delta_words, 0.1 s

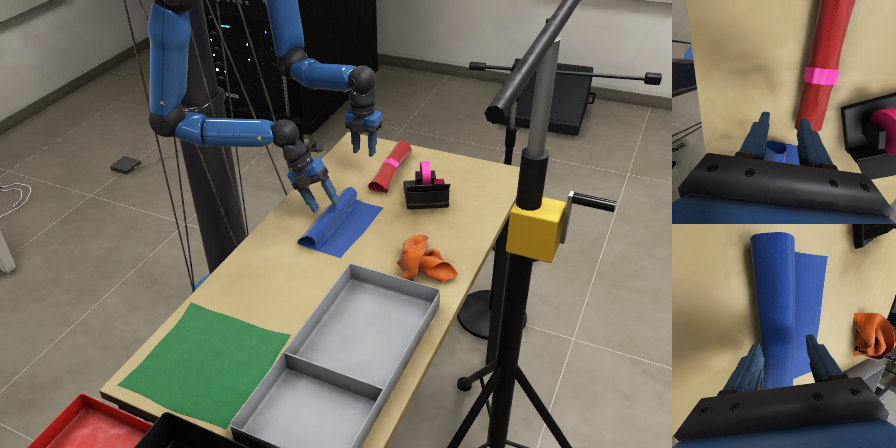R -96 1103 1552, 42 88 -22, 84 -47 -26, 60. L 22 1058 1754, -1 100 0, 89 1 -46, 40. Base. Camera 1165, -4 60 80, 100 6 0

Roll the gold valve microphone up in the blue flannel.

R left 1 down 3 tipaway 2 cw 5 tipright 1 L right 0
